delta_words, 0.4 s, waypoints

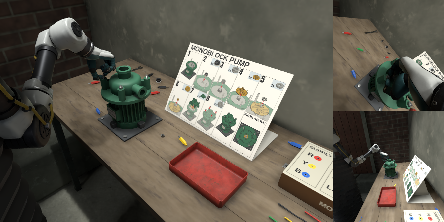R -233 398 796, 8 100 0, 50 -4 87, 3, tips 17 33 107, 18 60 108, 7 44 74, -9 40 66, -21 39 59. Base. Camera 592, -1 57 82, 100 1 0

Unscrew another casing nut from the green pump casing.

R right 0 tipaway 1 cw 14 close 2t501508495i502491495m500500496r499500497l500500497 B500500500
